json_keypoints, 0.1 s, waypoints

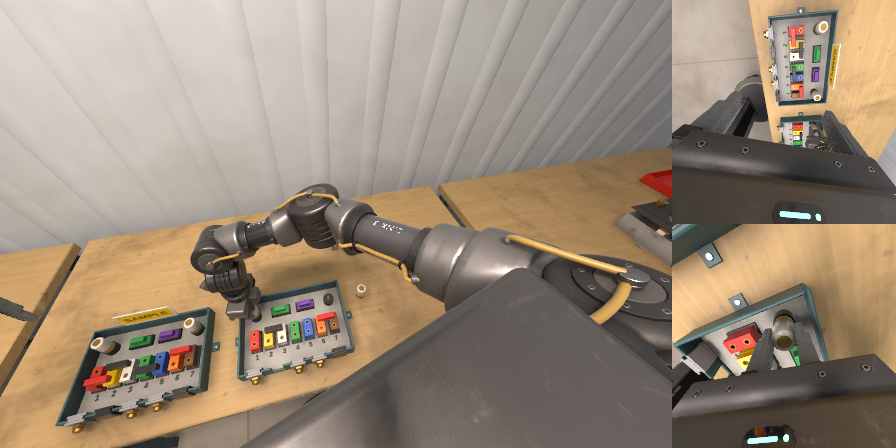R 473 54 66, 0 0 -100, 91 -41 0, 29. L 429 371 373, 0 0 -100, 84 -54 0, 110. Base. Head -28 49. Camera 118 -37 756, 58 -31 -75, -48 -88 0
{"right": {"points": [473.5, 54.0, 185.7, 451.1, 64.1, 65.7, 495.5, 44.2, 65.6]}, "left": {"points": [429.3, 370.7, 492.7, 484.0, 335.6, 372.7, 374.7, 405.8, 372.7]}, "base": [0.0, 0.0, 0.000], "head": [-0.497, 0.851]}

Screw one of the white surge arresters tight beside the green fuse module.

{"right": {"points": [474.0, 52.0, 183.0, 469.7, 61.2, 63.0, 478.3, 43.1, 63.0]}, "left": {"points": [430.8, 368.6, 493.0, 485.5, 334.1, 372.8, 376.3, 404.5, 373.1]}, "head": [-0.493, 0.852]}
